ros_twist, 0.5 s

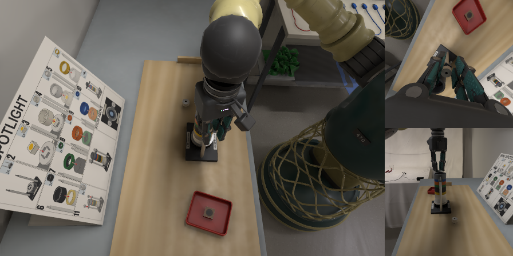R 727 -128 212, 0 1 -100, 100 -10 0, 24. Camera 895 86 655, -25 -46 -85, -91 41 5

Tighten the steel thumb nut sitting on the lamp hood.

twist: {linear: {x: 0.031, y: -0.025, z: -0.001}, angular: {x: -0.01, y: 0.01, z: -2.09}}
gripper: {position: 0.016}
